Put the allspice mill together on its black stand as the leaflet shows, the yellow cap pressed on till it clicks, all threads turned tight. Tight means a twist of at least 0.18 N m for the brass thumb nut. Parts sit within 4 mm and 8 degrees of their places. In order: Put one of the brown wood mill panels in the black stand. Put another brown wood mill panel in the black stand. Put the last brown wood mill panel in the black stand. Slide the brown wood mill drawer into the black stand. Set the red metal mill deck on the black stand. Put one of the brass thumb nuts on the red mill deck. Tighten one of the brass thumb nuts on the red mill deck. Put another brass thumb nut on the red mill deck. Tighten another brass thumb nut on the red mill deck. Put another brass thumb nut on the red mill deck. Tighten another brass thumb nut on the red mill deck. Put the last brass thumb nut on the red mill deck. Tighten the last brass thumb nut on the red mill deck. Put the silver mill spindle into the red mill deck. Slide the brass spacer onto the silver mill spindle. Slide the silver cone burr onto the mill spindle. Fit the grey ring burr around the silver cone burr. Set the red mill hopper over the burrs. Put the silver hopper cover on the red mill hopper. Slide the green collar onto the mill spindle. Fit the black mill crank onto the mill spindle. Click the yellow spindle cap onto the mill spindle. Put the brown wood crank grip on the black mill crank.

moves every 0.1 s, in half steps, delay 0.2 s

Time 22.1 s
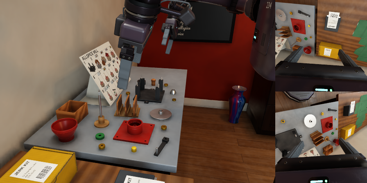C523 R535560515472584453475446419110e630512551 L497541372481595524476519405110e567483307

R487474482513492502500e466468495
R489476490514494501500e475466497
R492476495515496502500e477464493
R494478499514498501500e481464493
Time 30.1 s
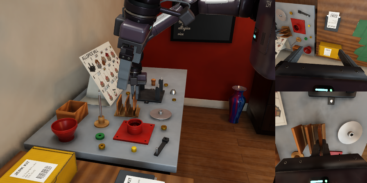C523 R499615498500600500599500488007e562511517 L497542372481595524476520405110e567483306

R513430579500506500500
R513436593499506498500
R514440602499506498500
R516444605500506500500
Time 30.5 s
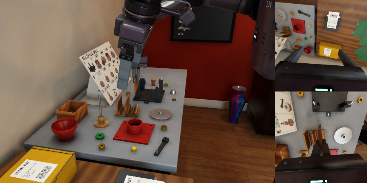C523 R501598511499600500599500485007e568500524 L497541372481595524476520405110e567483306

R517452607503506501500
R516464605502506499500
R515486597500506500500
R512510580
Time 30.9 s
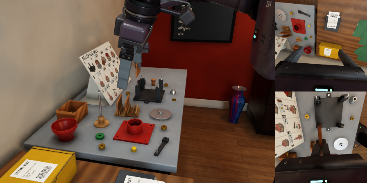C523 R503587535500600500598500481007e575495530 L497541372481595524476520405110e567483306

R511534559501502502500
R508552540503502501500
R506562522502502499500e481552493
R504562510e480556491
